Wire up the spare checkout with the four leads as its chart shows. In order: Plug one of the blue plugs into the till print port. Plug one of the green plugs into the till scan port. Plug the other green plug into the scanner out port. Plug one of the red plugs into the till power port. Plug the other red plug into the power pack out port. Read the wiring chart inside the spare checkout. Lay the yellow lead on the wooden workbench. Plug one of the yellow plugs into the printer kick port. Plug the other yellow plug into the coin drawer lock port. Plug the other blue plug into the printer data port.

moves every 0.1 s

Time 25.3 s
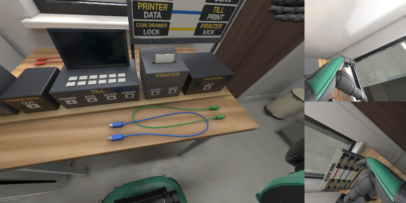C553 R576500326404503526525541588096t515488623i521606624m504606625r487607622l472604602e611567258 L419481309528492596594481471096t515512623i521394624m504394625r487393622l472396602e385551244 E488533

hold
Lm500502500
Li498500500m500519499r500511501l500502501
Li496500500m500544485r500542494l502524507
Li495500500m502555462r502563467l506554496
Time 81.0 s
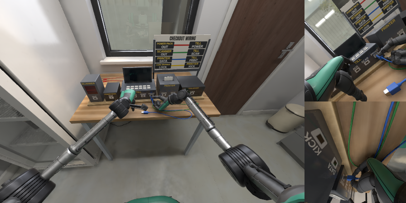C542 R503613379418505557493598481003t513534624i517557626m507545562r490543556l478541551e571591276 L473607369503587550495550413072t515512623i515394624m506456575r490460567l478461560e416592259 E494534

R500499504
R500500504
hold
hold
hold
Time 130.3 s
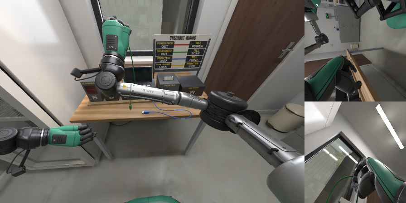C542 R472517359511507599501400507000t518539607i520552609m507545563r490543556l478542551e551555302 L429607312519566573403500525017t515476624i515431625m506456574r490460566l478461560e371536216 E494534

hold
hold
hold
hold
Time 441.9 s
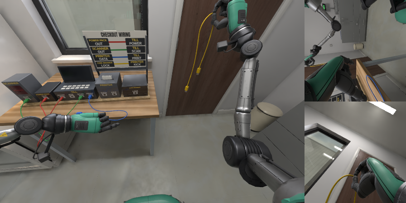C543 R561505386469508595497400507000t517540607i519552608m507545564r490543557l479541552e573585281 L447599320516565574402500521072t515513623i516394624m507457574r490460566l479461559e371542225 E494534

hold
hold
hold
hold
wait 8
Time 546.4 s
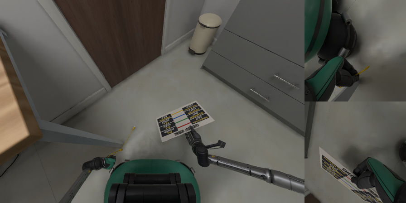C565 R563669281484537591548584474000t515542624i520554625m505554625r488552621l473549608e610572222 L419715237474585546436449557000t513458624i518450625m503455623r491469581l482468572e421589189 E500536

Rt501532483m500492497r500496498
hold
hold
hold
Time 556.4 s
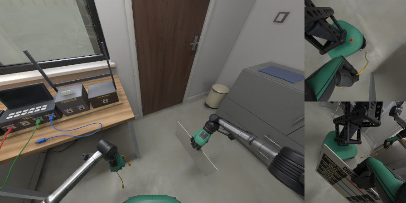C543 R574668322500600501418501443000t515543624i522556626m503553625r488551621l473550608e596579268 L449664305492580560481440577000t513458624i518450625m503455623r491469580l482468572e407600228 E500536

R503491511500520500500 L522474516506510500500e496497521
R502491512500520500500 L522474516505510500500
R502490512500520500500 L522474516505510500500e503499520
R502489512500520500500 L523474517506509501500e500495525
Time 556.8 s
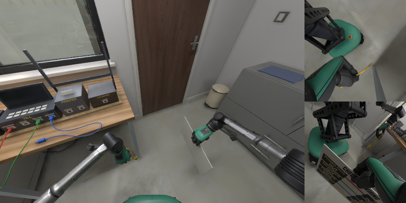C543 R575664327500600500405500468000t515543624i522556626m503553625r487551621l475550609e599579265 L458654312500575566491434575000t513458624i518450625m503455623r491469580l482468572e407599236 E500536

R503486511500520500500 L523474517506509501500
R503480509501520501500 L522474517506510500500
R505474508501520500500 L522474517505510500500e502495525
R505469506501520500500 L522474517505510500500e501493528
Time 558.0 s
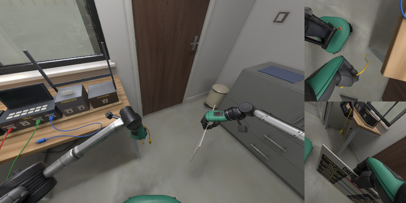C543 R581630335500600500413500549000t515542624i522555626m504553625r487551621l475550608e620561247 L484621333525558578515419556000t513458624i518450625m503455623r491469580l482468572e413591265 E500536

R506466499500519500500i497479490l501501500 L514468516506504499500
R505465499500520500500 L513468515505504499500
R505465498500520501500 L512468515505503499500e508488518
R505465498500520501500 L511467515505502499500e504482521
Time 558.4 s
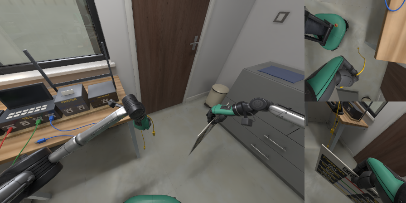C543 R583617334500600500429500571000t515542624i523555626m505553626r487552621l476551608e624551240 L490608339530552580517414549000t513458624i518450625m503455623r491469580l482468572e415586273 E500536

R505466497500520500500l500501500 L510466515505501499500e504482520
R505466495500520500500 L509465515505501498500
R505466494500520500500t501531484m500491495r501496498l497503501 L509465514505501498500
R505465493500520501500 L508465514505500498500
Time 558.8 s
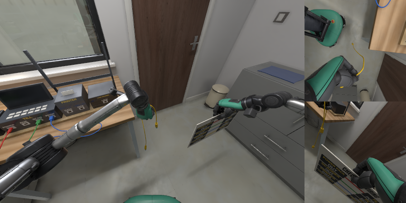C543 R585603333500600500451500587000t515542624i523555626m504553626r487552621l475553608e627540234 L494595345532546583516411543000t513458624i518450625m503455623r491469580l482468572e418580280 E500536

R505465492500520500500 L508466514505500498500e504480517
R506465492499520500500 L508466514505500498500e502477518
R505466492499520500500 L507467513505500498500
R505466491499520501500 L507470512505500498500
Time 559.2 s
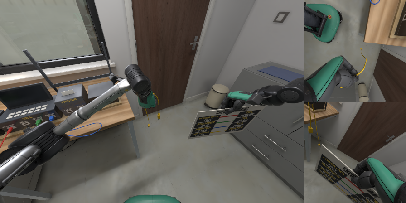C543 R588589330500600500477500597000t515542624i523555626m504553625r488552621l473555609e627531229 L497581351533539586514408537000t513458624i518450625m503455623r491469580l482468572e420572286 E500536

R505466490500520500500 L506473511504500499500
R506465489500520500500e499488488 L506475510504500499500
R506466489500520500500i497478489r500497499l500499500e499493491 L505478508503500499500
R506466488499520500500 L504481507503500499500
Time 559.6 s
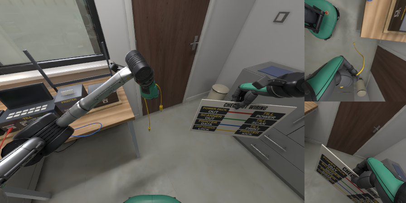C543 R590576326500600501505499600000t515542624i522555626m504553625r488552621l473554609e626526224 L500571355533534588512406532000t513458624i518450625m503455623r491469580l482468572e423568290 E500536

R505466488499519500500 L503485506502500499500
R505466488499519500500 L502488505502500499500
R505468489499519500500 L502490504
R504472490499517500500 L502492503
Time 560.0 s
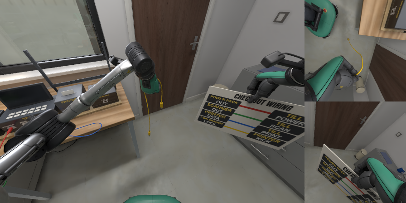C543 R592563321500600500532500595000t515542624i520555625m504553625r487551621l473554609e626525223 L501565357534531589511405529000t513458624i518450625m503455623r491469580l482468572e425566292 E500536

R502479492500512500500 L501495502501500500500
R501489496
hold
hold
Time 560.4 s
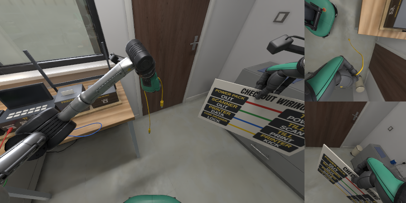C543 R593557319500600501542499591000t515542624i520555625m504553625r487551621l473554609e626526224 L501564358534531589511405529000t513458624i518450625m503455623r491469580l482468572e425565292 E500536

hold
hold
hold
hold
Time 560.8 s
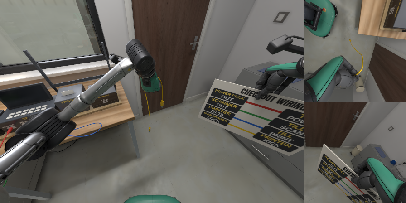C543 R593557319500600500542500591000t514542624i520555625m504553625r487551621l473554609e626526224 L501564358534531589511405529000t513458624i518450625m503455623r491469580l482468572e425565292 E500536

hold
hold
hold
hold
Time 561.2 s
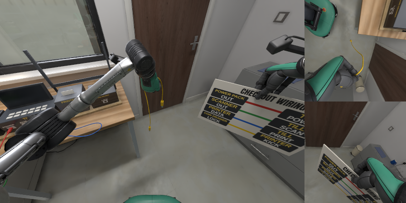C543 R593557319500600500542500591000t515542624i520555625m504553625r487551621l473554609e626526224 L501564358534531589511405529000t513458624i518450625m503455623r491469580l482468572e425565292 E500536

hold
hold
hold
hold
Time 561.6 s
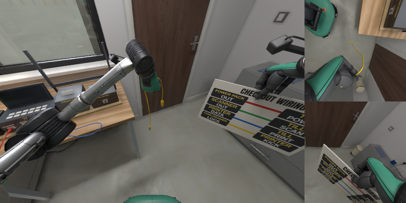C543 R593557319500600500542500591000t515542624i520555625m504553625r487551621l473554609e626526224 L501564358534531589511405529000t513458624i518450625m503455623r491469580l482468572e425565292 E500536

hold
hold
hold
hold
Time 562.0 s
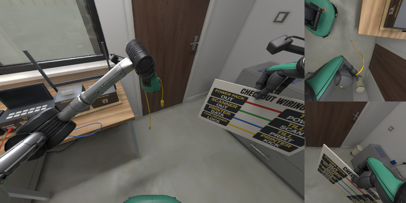C543 R593557319500600500542500591000t515542624i520555625m504553625r487551621l473554609e626526224 L501564358534531589511405529000t513458624i518450625m503455623r491469580l482468572e425565292 E500536

hold
hold
hold
hold
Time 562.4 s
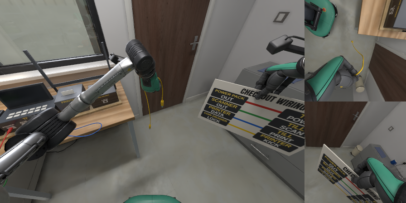C543 R593557319500600500542500591000t515542624i520555625m504553625r487551621l473554609e626526224 L501564358534531589511405529000t513458624i518450625m503455623r491469580l482468572e425565292 E500536

hold
hold
hold
hold
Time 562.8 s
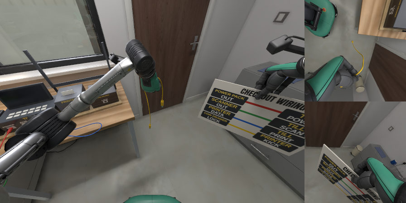C543 R593557319500600500542500591000t514542624i520555625m504553625r487551621l473554609e626526224 L501564358534531589511405529000t513458624i518450625m503455623r491469580l482468572e425565292 E500536

hold
hold
Rt501530485l500499500
hold
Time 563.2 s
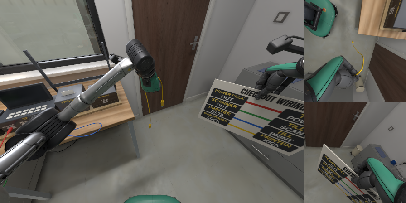C543 R593557319500600500542500591000t514542624i520555625m504553625r487551621l473553609e626526224 L501564358534531589511405529000t513458624i518450625m503455623r491469580l482468572e425565292 E500536

hold
hold
hold
hold
hold
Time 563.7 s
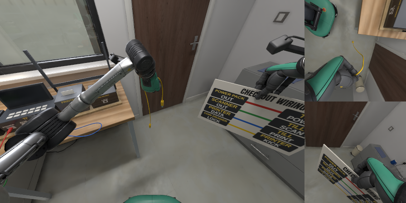C543 R593557319500600500542500591000t514542624i520555625m504553625r487551621l473553609e626526224 L501564358534531589511405529000t513458624i518450625m503455623r491469580l482468572e425565292 E500536

hold
R500498499 L500498499
R500494499e500496500 L500494499e499492499
R500488499e500491500 L500487499e497483498
R500481499e501486501 L500480499e496474497
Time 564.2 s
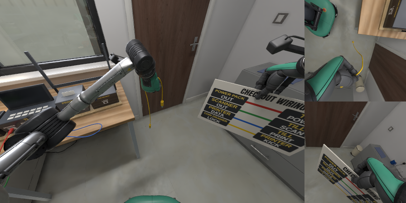C542 R593557320500600501542500591000t514542624i520555625m504553625r487551621l473553609e627526225 L501564359534531589511405529000t513458624i518450625m503455623r491469580l482468572e425564292 E500536

R500478498e501484502 L500477499e496470496
R500473499e501484503 L500473499e497467496
R500471500e501485505 L500471499e498466496
R500472500e500485505 L500473500e498468496
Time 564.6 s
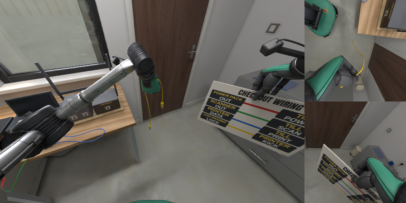C540 R593557323500600500542500591000t514542624i520555625m504553625r487551621l473553609e627530230 L501563362534530589511405528000t513458624i518450625m503455623r491469580l482468572e424561295 E500536

R500475500e500485503 L500475500e498470496
R500478500e500485503 L500478500e498473496
R500478500e500485502 L500479500e498474496
R499478500e500485503 L500478500e499474496
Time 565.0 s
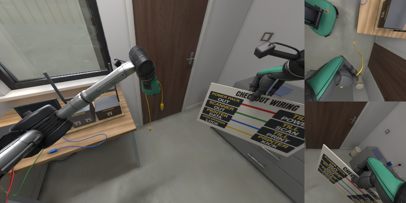C539 R593557326500600500542500591000t514542624i520555625m504553625r487551621l473553609e627534234 L501564365534531589511405529000t513458624i518450625m503455623r491469580l482468572e424560297 E500536

R499477500e500484503 L499477500e498473496
R500476500e499483503 L500477500e498473496
R500477500e499482502 L499478500e499473497
R500478500e499482502 L500478500e499474497
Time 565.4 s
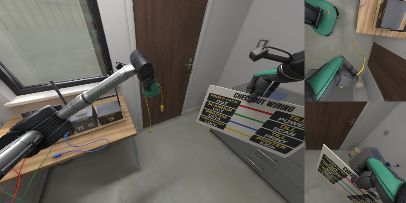C537 R593558329500600500542500591000t514542624i520555625m504553625r487551621l473553609e627538238 L501565368534531589511405529000t513458624i518450625m503455623r491469580l482468572e423559298 E500536

R500478500e499481502 L500478500e499474497
R500477500e499480502 L500477500e499473498
R499478500e499481502 L500478500e499475498
R499479500e499482502 L500480500e499476498
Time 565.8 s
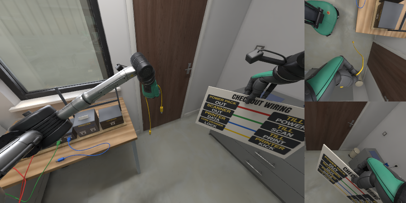C536 R593559331500600500542500591000t514542624i520555625m504553625r487551621l473553609e627540240 L501566370534531589511405528000t513458624i518450625m503455623r491469580l482468572e423558299 E500536

R500479500e499481501 L500479500e499475498
R500478501e500478501 L500478500e498473498
R500480500e500476499 L500480500e498474498
R500485500e500477498 L500485499e497479498
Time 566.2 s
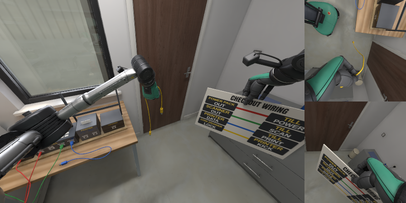C536 R593560332500600500542500591000t514542624i520555625m504553625r487551621l473553609e626542241 L501567371534531589511405529000t513458624i518450625m503455623r491469580l482468572e423558299 E500536

R500491500e500486498 L499491499e498486499
Re500496500 Le498494500
hold
L500499501
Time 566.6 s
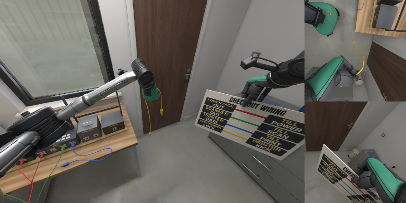C536 R593562332500600500542500591000t514542624i520555625m504553625r487551621l473553609e627541241 L501569371534531589511405529000t513458624i518450625m503455623r491469580l482468572e422558299 E500536

hold
R500497499
hold
hold
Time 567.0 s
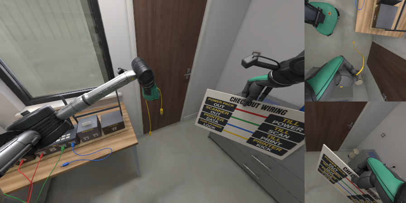C536 R593561332500600500542500591000t514542624i520555625m504553625r487551621l473553609e626541241 L501568371534531589511405529000t513458624i518450625m503455623r491469580l482468572e422557299 E500536

hold
L498499500
L496500501
L493500501
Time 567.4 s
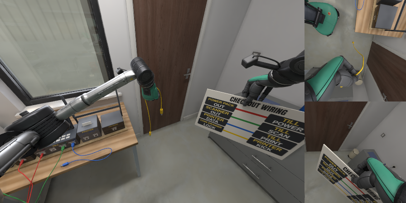C536 R593561332500600500542500591000t514542624i520555625m504553625r487551621l473553609e626541241 L500569371534531589511405529000t513458624i518450625m503455623r491469580l482468572e421557299 E500536

L490500502500499500500
L488500503500498500500
L486501504
L483501504500498500500
